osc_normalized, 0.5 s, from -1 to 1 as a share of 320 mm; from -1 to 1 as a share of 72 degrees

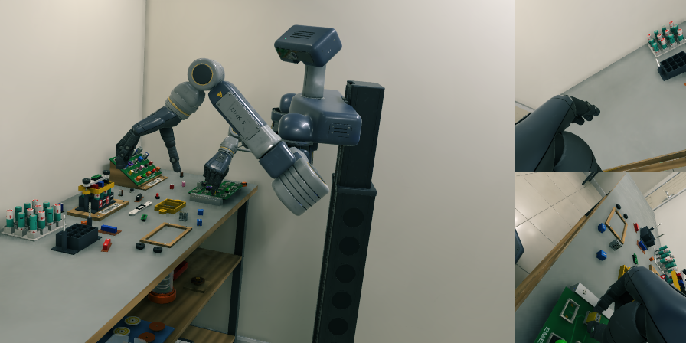R 328 -340 45, 21 -2 -98, 26 96 4, 2, tips 15 34 124, 16 57 126, 7 45 63, -10 42 56, -22 42 51. L 394 428 330, 0 0 -100, -100 0 0, 96, tips 15 12 123, 21 -106 124, 4 -106 125, -13 -107 122, -28 -104 102. Base. Camera 133 1589 650, 2 -97 -26, -100 -5 9

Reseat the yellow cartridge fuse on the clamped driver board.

[0.001, -0.001, 0.003, 0.000, 0.000, 0.000, 0.87, -0.007, -0.050, 0.012, -0.006, 0.048, 0.013, 0.000, 0.000, 0.000, 0.000, -0.005, 0.001, 0.000, 0.000, 0.000, 0.000, 0.000, 0.000, 0.000, 0.000, 0.000, -1.00, 0.000, 0.000, 0.000, 0.000, 0.000, 0.000, 0.000, 0.000, 0.000, 0.000, 0.000, 0.000, 0.000, 0.000, 0.000, 0.000, 0.000, 0.000]
